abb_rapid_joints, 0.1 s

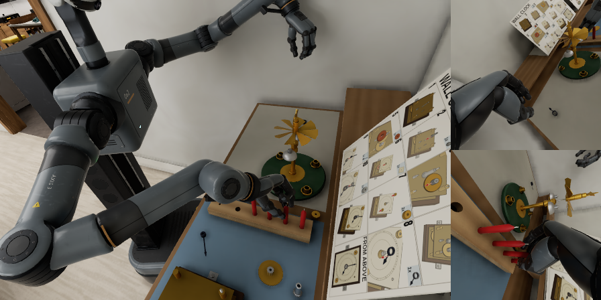R joints -5 80 -7 128 58 -40 -27, 545 -331 90, 49 -29 -82, 50 87 -1, 20, tips 17 29 124, 25 64 125, 6 66 125, -13 41 66. L joints 70 52 -33 81 86 -82 -11, 682 181 284, 0 -1 -100, -65 76 -1, 15, tips 17 -31 123, 25 -63 124, 6 -63 124, -13 -41 67. Torso joints 562. Base. Camera 475 -691 629, -11 74 -66, 99 2 -14
T_ROB_R: MoveAbsJ [-5.3,80.0,-6.8,128.0,58.3,-40.3,-27.2], vmax, fine, tool0;
T_ROB_R: g_MoveTo 19.5;
T_ROB_R: Set_thumb [16.7,28.9,123.7];
T_ROB_R: Set_index [25.0,64.1,125.0];
T_ROB_R: Set_middle [5.6,65.7,124.7];
T_ROB_R: Set_ring [-13.1,40.5,66.4];
T_ROB_L: MoveAbsJ [69.6,52.4,-33.3,81.2,86.3,-82.4,-11.3], vmax, fine, tool0;
T_ROB_L: g_MoveTo 15.1;
T_ROB_L: Set_thumb [16.9,-31.0,123.4];
T_ROB_L: Set_index [24.9,-62.7,124.2];
T_ROB_L: Set_middle [5.6,-62.6,124.1];
T_ROB_L: Set_ring [-13.1,-40.6,66.8];
Set_torso [562.3];
Set_base [0.0,0.0,0.0];

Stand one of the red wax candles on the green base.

T_ROB_R: MoveAbsJ [-5.3,79.8,-7.0,127.9,58.1,-40.3,-27.2], vmax, fine, tool0;
T_ROB_R: g_MoveTo 10.6;
T_ROB_R: Set_thumb [16.7,33.3,123.7];
T_ROB_R: Set_index [24.1,58.2,125.0];
T_ROB_R: Set_middle [5.6,60.8,124.8];
T_ROB_R: Set_ring [-13.2,40.4,66.3];
T_ROB_L: g_MoveTo 14.8;
T_ROB_L: Set_thumb [17.0,-31.4,123.4];
T_ROB_L: Set_index [24.4,-62.0,124.3];
T_ROB_L: Set_middle [5.6,-62.2,124.1];
T_ROB_L: Set_ring [-13.2,-40.6,66.9];
Set_base [0.1,0.0,0.0];
